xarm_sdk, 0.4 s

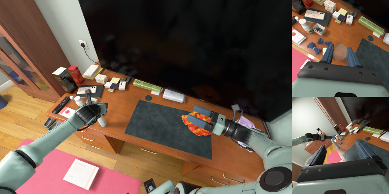R 186 -366 341, 89 44 -12, 37 -85 -39, 94. L 509 -5 241, 67 -28 -68, -39 -92 0, 42. Camera 24 -36 804, 57 -30 -76, -47 -88 0
right.set_servo_cartesian([186.3, -366.0, 340.5, -107.6, -66.0, -47.4])
right.set_gripper_position(850)
left.set_servo_cartesian([508.8, -4.8, 240.6, -179.7, -46.8, -23.4])
left.set_gripper_position(378)

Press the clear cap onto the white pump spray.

right.set_servo_cartesian([186.5, -366.1, 340.5, -107.6, -66.0, -47.4])
left.set_servo_cartesian([545.2, 36.5, 243.5, -179.7, -46.9, -23.4])
left.set_gripper_position(336)
